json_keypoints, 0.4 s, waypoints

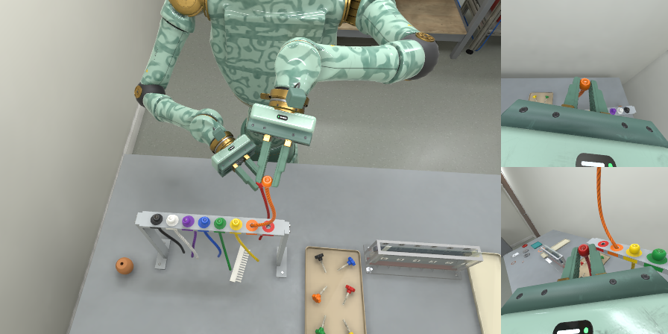R 526 -14 370, 69 71 -14, 71 -70 0, 18. L 633 7 589, 83 -19 -52, -23 -97 -1, 18. Base. Camera 919 -1 1109, -51 -4 -86, -8 100 0
{"right": {"points": [442.8, -99.0, 386.0, 512.4, -0.7, 369.8, 539.8, -27.6, 369.6]}, "left": {"points": [532.9, 29.5, 651.4, 628.1, -12.1, 588.4, 637.1, 25.2, 588.9]}, "base": [0.0, 0.0, 0.000]}

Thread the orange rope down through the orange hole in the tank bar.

{"right": {"points": [442.5, -99.1, 386.3, 518.6, -7.2, 369.9, 533.1, -21.5, 369.8]}, "left": {"points": [519.0, -20.8, 652.4, 616.5, -54.1, 590.1, 621.2, -34.6, 590.3]}, "base": [-0.1, 0.3, 0.000]}
